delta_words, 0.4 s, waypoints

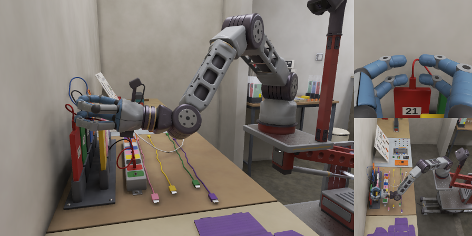R -226 97 550, -96 -17 -21, -21 -5 98, 18, tips 19 -17 130, 18 17 131, -18 17 131, -18 -17 131. Base. Camera 310, 0 21 98, 100 0 0

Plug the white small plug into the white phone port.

R right 110 up 4 away 73 tipaway 18 ccw 7 tipright 12 open 1t500500500i500500500m500501500r500500500 B500500500
